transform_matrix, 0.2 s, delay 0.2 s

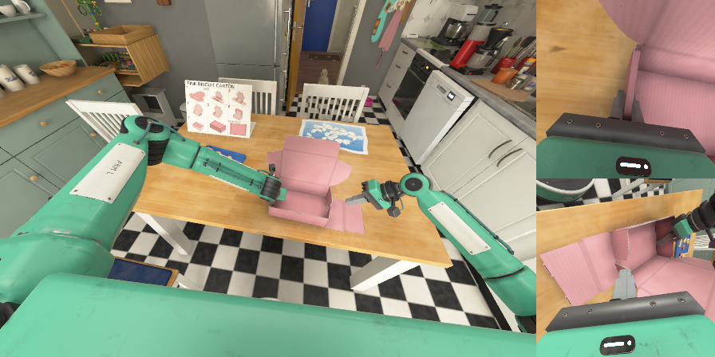R 545 -258 116, 13 67 -73, 11 72 68, 0. L 610 30 27, 50 -7 -86, -14 -99 0, 9. Base. Head 6 49. Camera 132 7 685, 65 7 -75, 11 -99 0
right matrix: -0.986 0.105 0.133 0.545 0.167 0.723 0.670 -0.258 -0.025 0.682 -0.731 0.116; gripper: 0.000
left matrix: 0.855 -0.137 0.501 0.610 -0.119 -0.991 -0.067 0.030 0.505 -0.002 -0.863 0.027; gripper: 0.009
base: 0.000 0.000 0.000
head: 0.108 0.848

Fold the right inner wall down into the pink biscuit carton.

right matrix: -0.987 0.119 0.110 0.531 0.162 0.675 0.720 -0.347 0.011 0.729 -0.685 0.086
left matrix: 0.850 -0.136 0.509 0.610 -0.119 -0.991 -0.065 0.031 0.514 -0.005 -0.858 0.024; gripper: 0.006
head: 0.106 0.847
